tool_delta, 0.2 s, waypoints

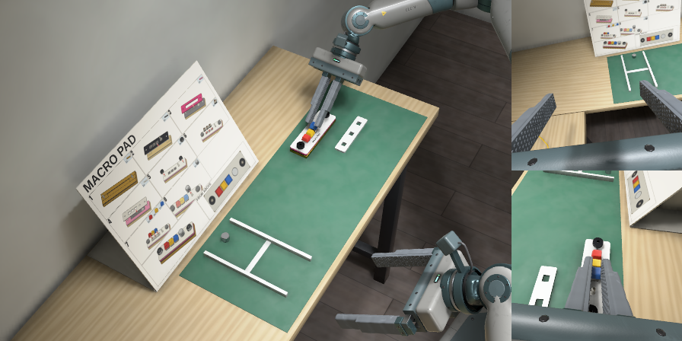R 86 1370 1307, -42 64 -64, -83 1 55, 14. L 131 1103 667, -72 58 37, 50 7 86, 128. Base. Camera 1423, -3 76 64, 100 4 0

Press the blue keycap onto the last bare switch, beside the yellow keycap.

R499500501500500500486 L500500500 B500500500
